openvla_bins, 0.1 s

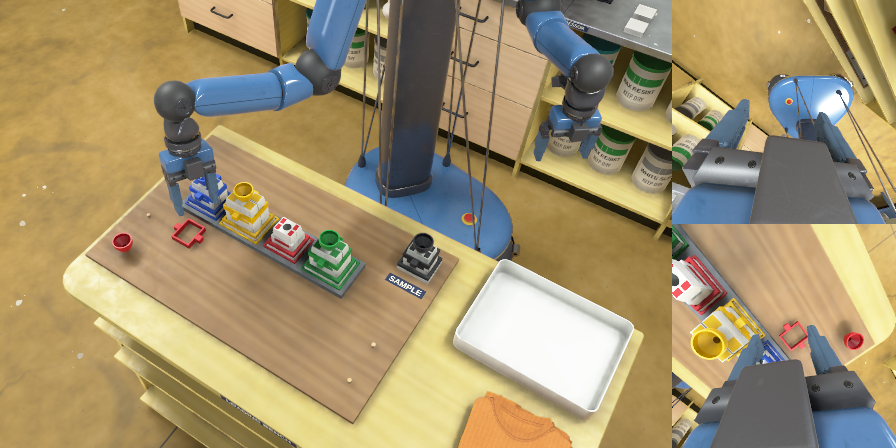R -284 -45 1348, 5 81 58, -86 34 -39, 64. L 501 -160 1472, 1 60 80, -100 7 -4, 94. Base. Camera 1188, 0 -60 -80

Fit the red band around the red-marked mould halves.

121 138 139 138 113 115 175 128 128 128 128 128 128 255 128 128 128
